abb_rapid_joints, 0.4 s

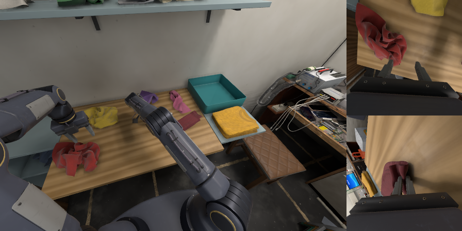R joints -31 82 -28 37 -14 106 56, 545 -79 799, -38 -55 -75, 43 61 -66, 9. L joints -34 24 -46 90 -2 69 6, 467 277 940, 0 0 -100, 25 -97 0, 60. Torso joints 409. Base. Camera 50 -21 1422, 65 -19 -73, -28 -96 0
T_ROB_R: MoveAbsJ [-30.6,81.5,-28.2,36.9,-13.6,106.2,55.7], vmax, fine, tool0;
T_ROB_R: g_MoveTo 9.2;
T_ROB_L: MoveAbsJ [-33.9,24.5,-46.4,90.0,-2.4,69.1,5.7], vmax, fine, tool0;
T_ROB_L: g_MoveTo 60.4;
Set_torso [408.9];
Set_base [0.0,0.0,0.0];

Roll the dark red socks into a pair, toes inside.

T_ROB_R: MoveAbsJ [-31.2,74.9,-26.5,44.9,-12.4,99.8,53.1], vmax, fine, tool0;
T_ROB_R: g_MoveTo 8.6;
Set_base [0.1,-0.1,0.0];
